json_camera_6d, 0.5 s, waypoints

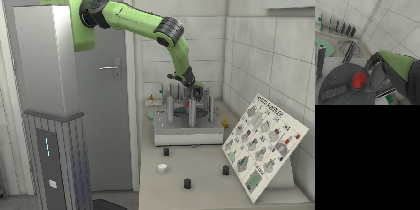R 188 -20 1475, 8 90 43, 64 -38 67, 53, tips 9 12 124, 24 80 125, 6 80 126, -10 40 66. Base. Camera 1360, -2 -95 -30
{"arm": {"position": [0.188, -0.020, 1.475], "rotation": [-0.763, -0.223, 0.607, 0.642, -0.376, 0.668], "gripper": 0.053, "thumb": [0.009, 0.012, 0.124], "index": [0.024, 0.080, 0.125], "middle": [0.006, 0.080, 0.126], "ring": [-0.010, 0.040, 0.066]}, "base": [0.000, 0.000, 0.000]}

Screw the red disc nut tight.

{"arm": {"position": [0.157, -0.028, 1.493], "rotation": [-0.730, -0.228, 0.645, 0.673, -0.406, 0.618], "gripper": 0.050, "thumb": [0.017, 0.015, 0.124], "index": [0.024, 0.080, 0.125], "middle": [0.006, 0.080, 0.125], "ring": [-0.010, 0.040, 0.066]}, "base": [0.000, 0.000, 0.001]}
